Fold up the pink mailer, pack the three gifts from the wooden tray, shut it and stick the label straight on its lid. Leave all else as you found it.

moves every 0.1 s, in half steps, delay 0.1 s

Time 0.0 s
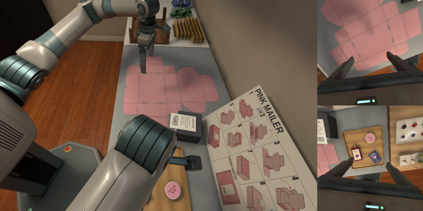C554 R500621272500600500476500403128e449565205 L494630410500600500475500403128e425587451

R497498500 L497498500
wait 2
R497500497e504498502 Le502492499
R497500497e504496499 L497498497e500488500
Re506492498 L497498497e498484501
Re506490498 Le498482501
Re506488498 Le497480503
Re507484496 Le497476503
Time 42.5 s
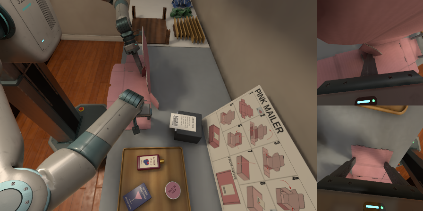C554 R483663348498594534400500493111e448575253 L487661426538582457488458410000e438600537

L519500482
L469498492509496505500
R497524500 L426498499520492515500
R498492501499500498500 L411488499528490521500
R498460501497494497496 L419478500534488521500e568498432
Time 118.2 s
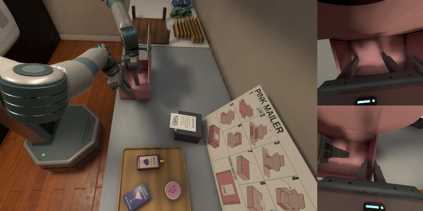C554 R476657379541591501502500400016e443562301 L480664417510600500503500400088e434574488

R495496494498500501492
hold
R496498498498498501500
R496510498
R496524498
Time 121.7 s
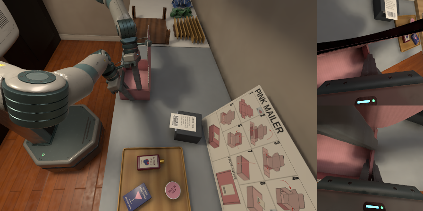C554 R476663378542591501502500400009e443566301 L486643378519588457491458410000e435577483

hold
hold
hold
L498544504
L498546504
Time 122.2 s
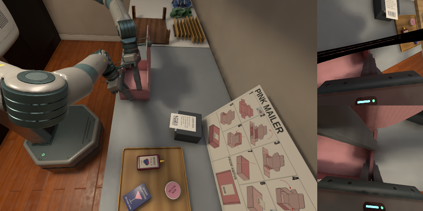C554 R476663378542591501502500400010e443566301 L486644379519588457491458410000e435577483

hold
hold
L498548504
R497506500500500503504
hold
hold
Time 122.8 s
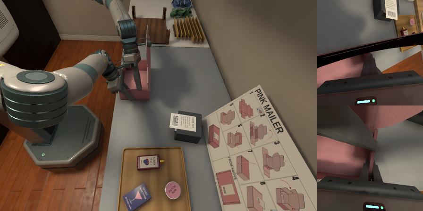C554 R476663378541591501502500400013e442566301 L486644379519588456491457410000e435578483

hold
hold
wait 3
R498506501501498502500 L498530504
L498512504e505490491
L499498511
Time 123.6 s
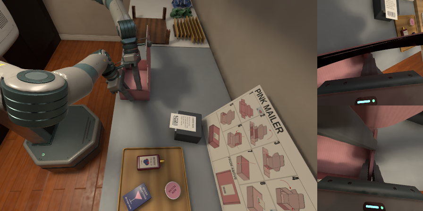C554 R476663378541591501502500400013e443566301 L486644379519588456491457410000e435577483

L499482524507498499500
L492462553517494499500
R497504500500500500517 L486442583527492498510
L480440610529496494508
R496498501 L483450626524502491500e479442578
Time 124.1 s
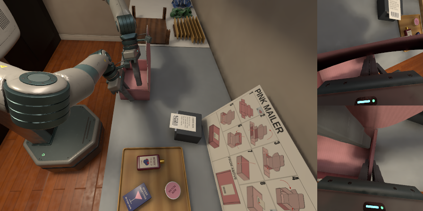C554 R476663378541591501503500400030e442566300 L485639387520592466494467406010e435568488

R496462501 L485460638517506489504e468452595
R496418501e501444492 L486464642514508488513
R497378500e500418487 L486464642514510488500
R495368491498500501517e494408477 L486462639513510487507
R495388460e481420456 L486464639513510487500
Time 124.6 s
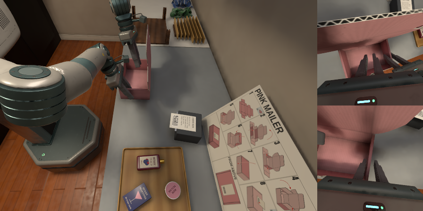C554 R476651378541591501503500400031e442555298 L482631414527593476487479403026e426559509

R493418423498502504523e465442425 L488466638513510487506
R491454390500502506500e449464396 L488466638513510487500
R491478371501502507515e437482381 L489464637514510488507
R496496362e429494382 L488464638514510488500
R508504360500500506500e428500393 L488466638513510487506
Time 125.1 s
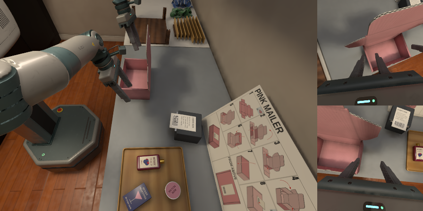C554 R475638361538592501502500400083e432547279 L480624442534592481479488403039e411554529

R526510366e433504408 L488466638513510487500
R545514371498500504500e439506421 L488466632513508487500
R559516375500502503500e449508439 L490476597
R566516377500502503500e456508451 L494486555506504495500
R572516377e464512460
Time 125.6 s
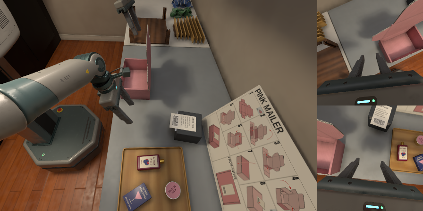C554 R483640335536593501502500400083e420548263 L478618466540590486473497404045e396552542

R572516377500500503500e473514471
R573518379e479514478
R570516378e484510484
R570516378498502501500e488512489
R572512380
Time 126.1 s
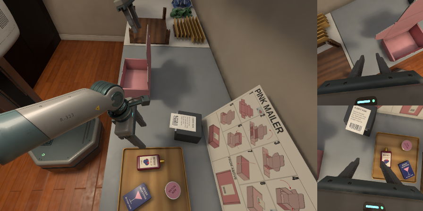C554 R496644313533594501502500400083e415549258 L478618468541590487472498404045e396552542

R572516380
R572516380498500501500
R572516380
R572514380498500501500e526530525
R570516381e533534533
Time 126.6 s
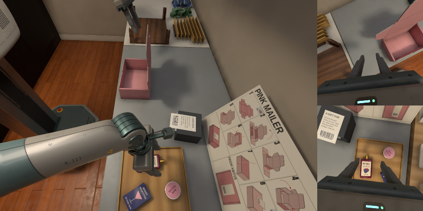C554 R512647287532595501502500400083e416555258 L478617468541590487472498404045e396552542

R568514388500502500500e540536542
R548510418500502500500
hold
hold
hold
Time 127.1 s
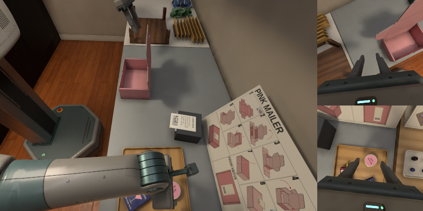C554 R523650270531595501501501400083e421559263 L478618468541590487472498404045e396552542

hold
hold
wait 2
L497498500
R497496500 L496498501
hold
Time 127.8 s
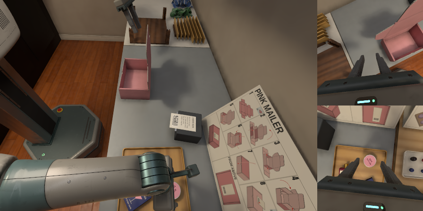C554 R523650270531595500501500400083e421559263 L478617468541590487472498404045e396552542

L496498501
R498496501
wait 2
R496522501499500511500
R494548500500502521500
R494568502500502521500
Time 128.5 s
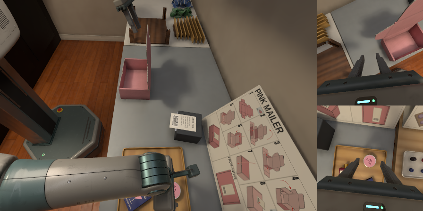C554 R523651269528596500501500400083e424561266 L478617468541590487472499404045e396552542

R495572504
R496552501500500506500
R496528501
hold
hold
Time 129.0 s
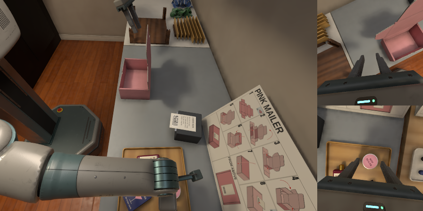C554 R523662269521598500500500400083e428568273 L478617468541590487472498404045e396552542

hold
R498498501500500500462
hold
hold
hold
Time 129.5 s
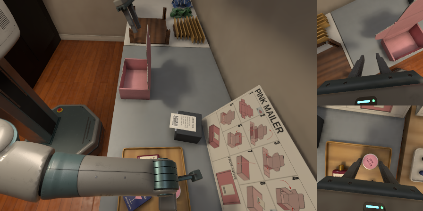C554 R523663270521598500501500400058e428569273 L478617468541590487472498404045e396552542

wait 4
R496496501
hold
hold
hold
R494452505
R487414516e488444476
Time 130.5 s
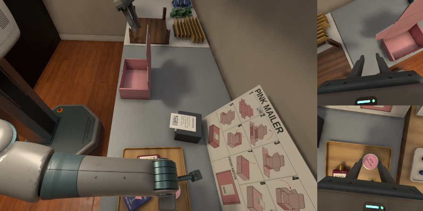C554 R523662270521598500501500400058e428568273 L478617468541590487472498404045e396552542

R469404547e475424461
R445424580
R428452607
R423468620
R421476627
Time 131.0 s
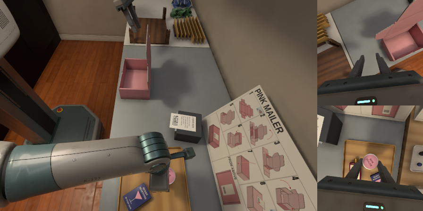C554 R515648282522598500500499400058e422556264 L478617468541590487472498404045e395552542

R421480627e491466492
R419480628
R419480628
R419480628
R421482627
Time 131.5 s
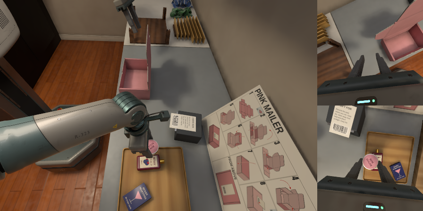C554 R498644309521598500500500400058e419548262 L478617468541590487472498404045e396552542

R421480627e523480528
R421480627e528482534
R419480625e534478544
R421480624
R429482627
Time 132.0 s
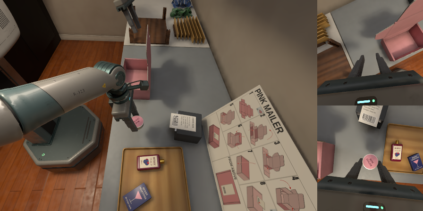C554 R484641332521598500500500400058e423545266 L478617468541590487472498404045e396552542

R439484632
R459488638e564492595
R480492642e570494614
R499496645e569500622
R510498646e564504629
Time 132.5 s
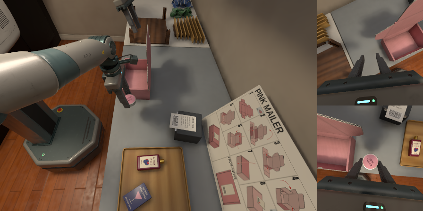C554 R476638361521598500500500400058e436542286 L478617468541590487472498404045e396552542

R516498646e558508634
R518496646e551512635
R518496646e543512639
R518498646e536516639
R520498645e529516643
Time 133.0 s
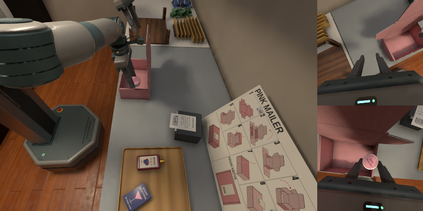C554 R479638391520598500500499400058e446543313 L478618468541590487472498404045e396552542

R518498636
R513496599
hold
R500498518
hold
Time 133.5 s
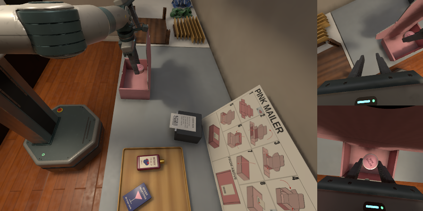C554 R482638409521598500500500400058e448545330 L478618468541590486472498404045e396552542

hold
hold
hold
hold
R499498496
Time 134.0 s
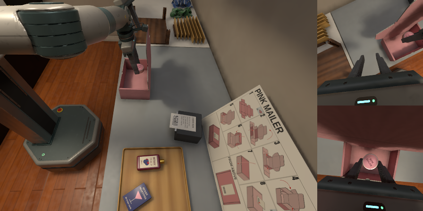C554 R482639409521598500501500400058e448546330 L478618468541590486472498404045e396552542

R500498494
hold
hold
hold
R519534497
R537570498
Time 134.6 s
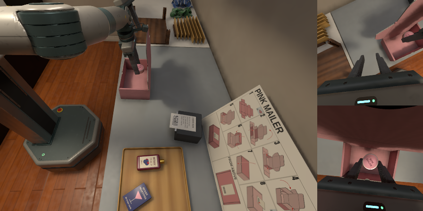C554 R482639409521598500501500400058e448546330 L478618468541590486472498404045e396552542

R536610496e505578527
R523624496e502582527
R507606496
R499574498
R497538497
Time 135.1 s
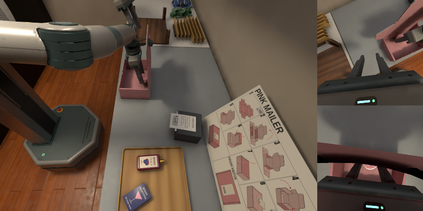C554 R488659409520598500500500400058e449560334 L478617468541590486472498404045e396551542

R496516498502500499510
R499504498500500500508
hold
R499500498
hold
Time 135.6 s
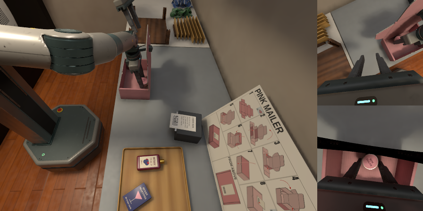C554 R487662409520598500501500400066e449562335 L478618468541590486472498404045e396551542

hold
R493452498
R487406497
R482366491e499414474
R478360480500500500504
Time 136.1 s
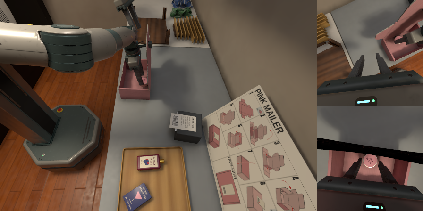C554 R487655409521598500501500400066e449558333 L478618468541590486472498404045e396551542

R474390444
R473428405500500500503
R470464374e479468379
R471486357500498500504e472480367
R469496351e465488365
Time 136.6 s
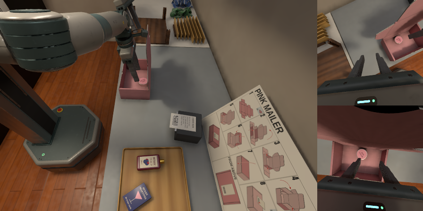C554 R481637391521598500501500400077e446543313 L478617468541590486472498404045e396552542

R469500351498498501504e458492366
R469500351e451496366
R471502350498500501503e445500372
R475502349e436502371
R482506351e433506379
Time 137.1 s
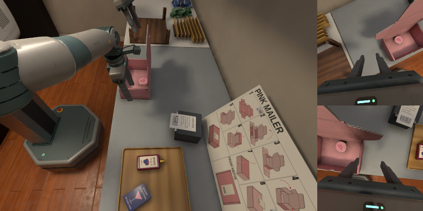C554 R477638365521598500502500400084e438542291 L478617468541590486472498404045e395552542

R502510352500498500500e432510390
R521518357e436516405
R538524359e444518424
R548528361
R552528363
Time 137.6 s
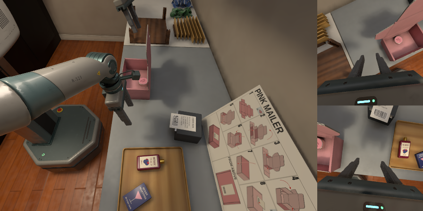C554 R481641333521598501503500400084e423545266 L478618468541590486472498404045e396552542

R555528363500498500500
R555526363e465522461
R556526362
R555528363
R553526370499500498500
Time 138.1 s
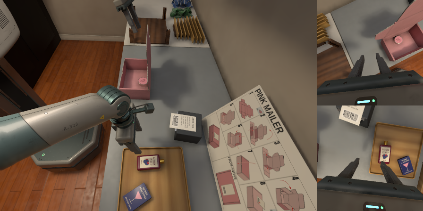C554 R492647306520598502504501400084e415550257 L478617468541590487472498404045e396552542

R538518405
hold
hold
hold
hold
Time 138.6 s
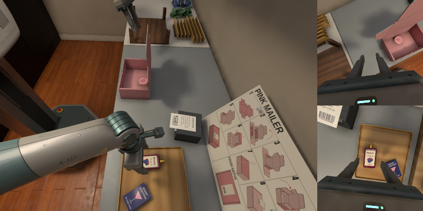C554 R498650294521598501504500400084e413552255 L478617468541590487472498404045e396552542

hold
hold
hold
R498498501
R498498504
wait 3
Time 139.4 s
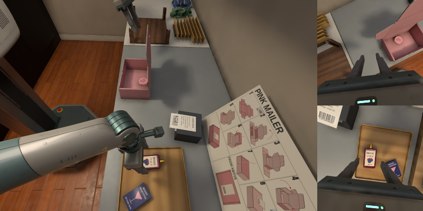C554 R498650294521598501504500400084e414552256 L478617468541590487472498404045e396552542

hold
R503526503500496500500e513508513
R507552505500492500500
R505570503
R504568502
R501546502
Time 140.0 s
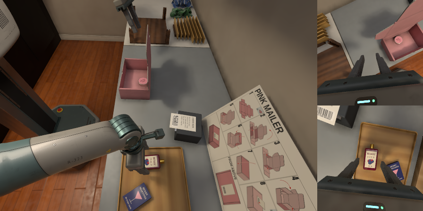C554 R499658295520598502507500400084e416556258 L478617468541590487472498404045e396552542

hold
hold
hold
hold
R497498500500500500462
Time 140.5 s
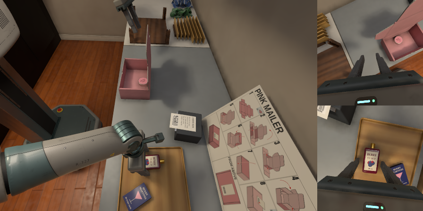C554 R499662295521598502507500400084e417558259 L478617468541590487472498404045e396552542

hold
hold
hold
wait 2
R497456505
R492416515e492458494
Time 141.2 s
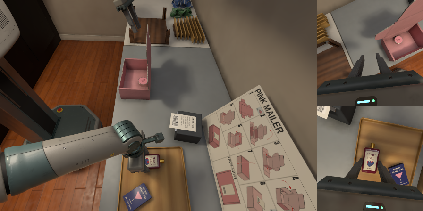C554 R499662295521598502507500400058e417558259 L478617468541590487472498404045e396552542

R480402545
R461418577
R450444605498502501500
R444458620e523472525
R444468626500502500500e531476534
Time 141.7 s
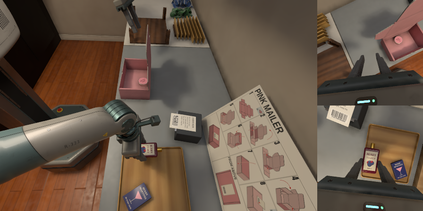C554 R493648307521598501507500400058e417549259 L478617468541590487472498404045e396552542

R441470625500502500500e535474539
R439470627
R439470627501504502500
R442472627 L497498500
R445474627e552484568
